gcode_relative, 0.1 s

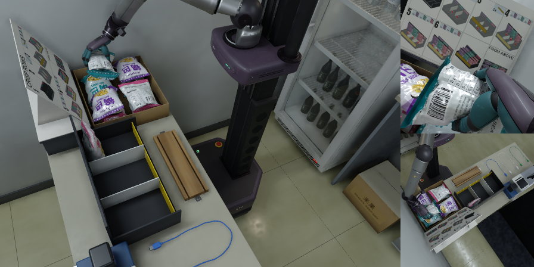R 570 -328 983, 19 30 -94, 98 1 20, 70, tips 15 -2 124, 21 86 125, 4 81 126, -13 79 121, -27 81 109. Base. Camera 683 838 1896, -32 -55 -77, -90 42 8

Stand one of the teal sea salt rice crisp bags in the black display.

G91 G1 X-11.0 Y15.5 Z3.0 A-3.5 B0.8 C-1.1 S66.9
